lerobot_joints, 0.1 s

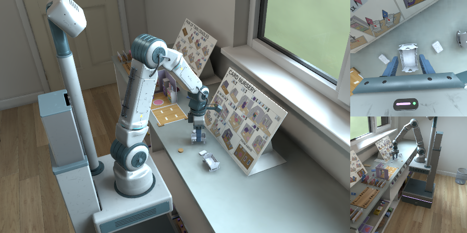R joints -19 15 2 130 -1 36 44, 402 133 762, -1 0 -100, -38 -92 0, 54. Torso joints 342. Base. Camera -103 -967 1710, 28 77 -57, 93 -37 -5
{"j1.pos": -19.1, "j2.pos": 15.1, "j3.pos": 2.3, "j4.pos": 129.6, "j5.pos": -0.6, "j6.pos": 35.9, "j7.pos": 44.3, "grip.pos": 49, "t1.pos": 342.1, "forward.pos": 0.0, "left.pos": 0.0, "turn_left.pos": 0.0}

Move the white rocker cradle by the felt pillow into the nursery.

{"j1.pos": -19.1, "j2.pos": 15.6, "j3.pos": 2.3, "j4.pos": 129.8, "j5.pos": -0.6, "j6.pos": 35.1, "j7.pos": 44.3, "grip.pos": 49, "t1.pos": 342.1, "forward.pos": 0.2, "left.pos": 0.0, "turn_left.pos": 0.0}
